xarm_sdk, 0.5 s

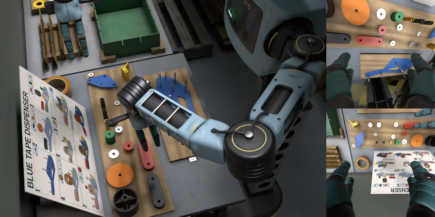R 563 -86 375, 0 0 -100, 0 100 0, 112, tips 19 -66 131, 19 66 131, -19 66 131, -19 -66 131. L 430 116 184, -9 -27 -96, 14 -96 25, 112, tips 19 66 131, 19 -66 131, -19 -66 131, -19 66 131. Base. Camera 525 728 1063, -15 -59 -79, -97 26 -1
right.set_servo_cartesian([563.4, -86.3, 375.3, -179.9, -0.1, 179.9])
right.set_gripper_position(850)
right.move_thumb(18.6, -65.9, 131.2)
right.move_index(18.6, 65.7, 131.2)
right.move_middle(-18.6, 65.7, 131.2)
right.move_ring(-18.6, -65.7, 131.2)
left.set_servo_cartesian([429.9, 116.5, 184.5, 165.1, 7.2, 6.4])
left.set_gripper_position(850)
left.move_thumb(18.6, 66.0, 131.1)
left.move_index(18.6, -66.1, 131.0)
left.move_middle(-18.6, -66.1, 131.0)
left.move_ring(-18.6, 66.0, 131.1)
base.move(0.0, 0.0, 0.0)

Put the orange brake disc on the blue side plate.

right.set_servo_cartesian([563.3, -86.3, 375.4, -179.9, -0.2, 179.9])
left.set_servo_cartesian([457.0, 168.3, 181.4, 180.0, 0.0, 0.3])
left.move_thumb(18.6, 66.1, 131.0)
left.move_ring(-18.6, 66.1, 131.0)
base.move(-0.2, 0.1, 0.0)
